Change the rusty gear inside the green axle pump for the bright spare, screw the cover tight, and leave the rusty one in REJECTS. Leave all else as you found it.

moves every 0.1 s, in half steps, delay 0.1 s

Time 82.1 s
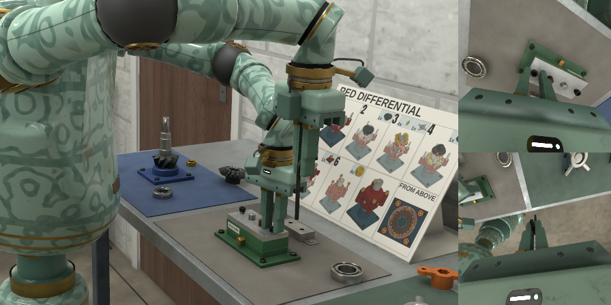C516 R530577489500600500551500414006e475515443 L525622547499600500439500579019e504556615

L500500500498618499500
L500498500498618499500
L500498500501616498500
L498500499501618498500
L498500499500618500500
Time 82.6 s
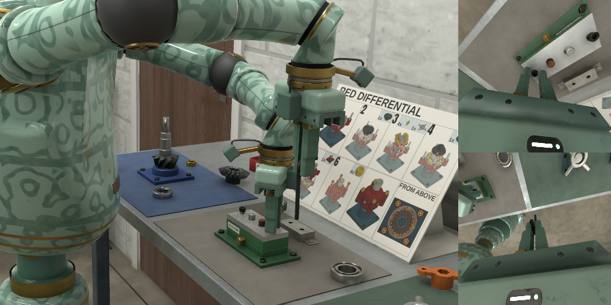C516 R530577489500600500551500414006e475515443 L525622547500600500543500590019e502561615

L499500502500618500500
L499500502498610499489
L500498500498570499500
hold
hold
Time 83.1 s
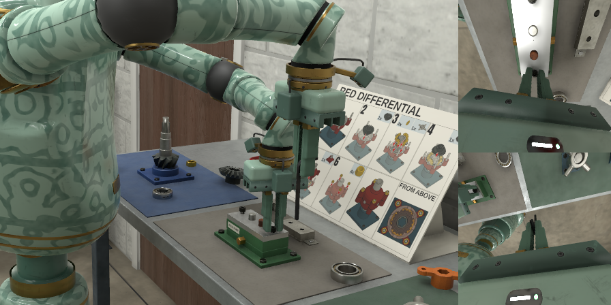C516 R530577489500600500551500414006e475515443 L525622547500600500597500526012e501565615

hold
L498498499500500500500
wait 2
L498498499500450500500
L498498499500400500500
L498498499500382500500
L498498499500382500500e508476501
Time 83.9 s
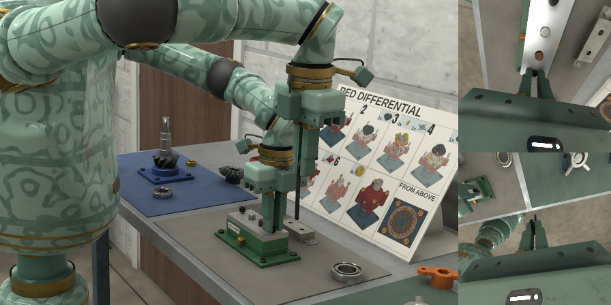C516 R530577489500600500551500414006e475515443 L525622547500600500581500559012e501563615

L498498499499382502500
L498498499499382502500
L498498499500380500500
L498500499502382501500
L498500499501380503500
